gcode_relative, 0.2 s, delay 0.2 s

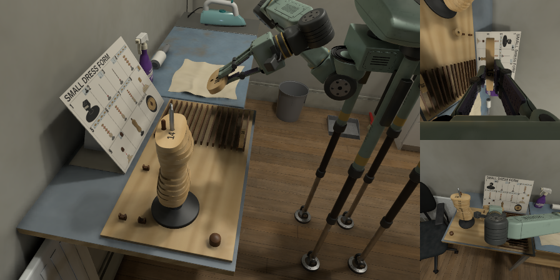R 640 293 329, 81 0 -58, 58 -6 81, 14. Base. Camera 643 1059 756, 3 -76 -65, -100 -8 4

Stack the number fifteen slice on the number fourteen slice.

G91 G1 X14.3 Y37.5 Z20.7 A-0.8 B-8.0 C0.3 S0.0
